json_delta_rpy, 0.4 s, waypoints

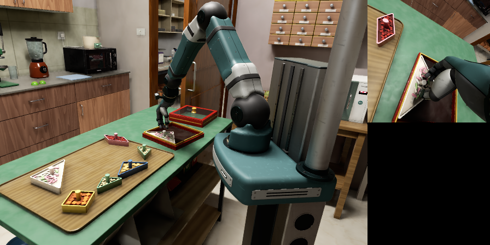R 289 -461 83, -12 28 -95, 39 -87 -30, 37, tips 15 21 124, 21 73 125, 4 73 125. Base. Camera 354 680 519, -13 -93 -34, -99 12 4

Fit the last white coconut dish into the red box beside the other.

{"arm": {"position": {"x": 57.8, "y": 46.0, "z": 33.6}, "rotation": {"roll": 1.2, "pitch": -0.1, "yaw": 6.8}, "thumb": {"thumb_x": 0.1, "thumb_y": -0.7, "thumb_z": 0.0}, "index": {"index_x": 0.1, "index_y": -0.2, "index_z": 0.0}, "middle": {"middle_x": -0.1, "middle_y": 0.6, "middle_z": 0.0}}}
